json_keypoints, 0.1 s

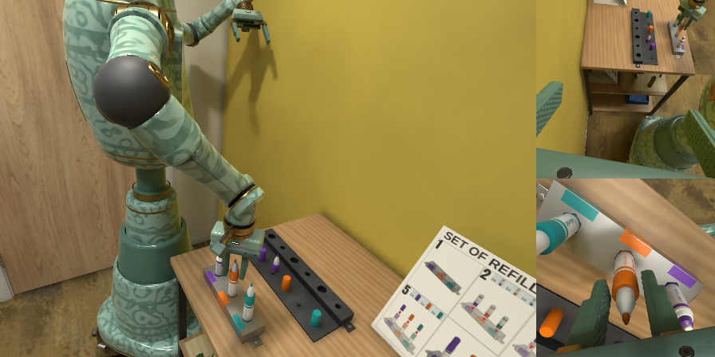R 227 -471 105, -1 0 -100, -93 37 1, 30. L 361 243 564, 16 -75 -64, -98 -18 -3, 110. Base. Camera 121 -985 636, 26 85 -46, 97 -23 12
{"right": {"points": [228.3, -471.1, 225.4, 250.4, -480.0, 105.2, 204.4, -461.6, 105.6]}, "left": {"points": [342.1, 332.8, 641.2, 297.5, 231.0, 562.0, 425.2, 255.0, 566.0]}, "base": [0.0, 0.0, 0.000]}

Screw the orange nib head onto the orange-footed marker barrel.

{"right": {"points": [228.5, -470.8, 225.7, 252.3, -468.1, 105.6, 203.0, -473.7, 105.9]}, "left": {"points": [342.3, 332.9, 641.1, 297.7, 231.0, 561.9, 425.4, 255.0, 565.9]}}
